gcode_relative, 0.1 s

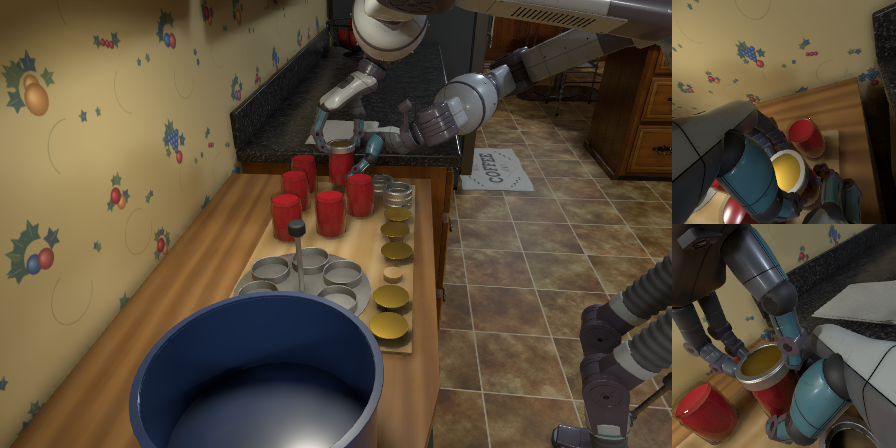R 751 59 66, 52 61 -60, 76 -65 -1, 58, tips 22 18 153, 29 97 154, 5 97 155. L 757 62 139, 0 1 -100, -69 -72 0, 59, tips 22 -17 153, 33 -97 154, 8 -97 154. Base. Camera 312 1083 551, 36 -79 -50, -92 -40 -4

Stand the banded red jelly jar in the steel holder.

T1 G91 G1 X0.0 Y0.0 Z0.0 A0.0 B0.0 C0.0 S43.2
T2 G91 G1 X0.0 Y-0.8 Z-0.1 A-0.1 B0.2 C-11.7 S44.1
T2 M100 (thumb) 0.1 -1.8 -0.7
T2 M100 (index) 0.1 1.4 -0.1
T2 M100 (middle) 0.3 1.3 -0.3
